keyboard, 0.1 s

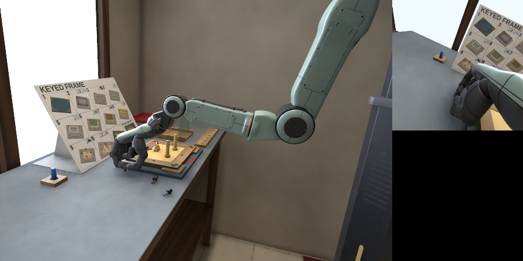R -201 365 760, -13 97 -19, -94 -5 35, 2, tips 23 41 128, 24 69 131, 8 54 76, -13 51 67. Base. Camera 374, 2 28 96, 100 -7 0

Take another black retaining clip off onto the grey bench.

> f3 x2
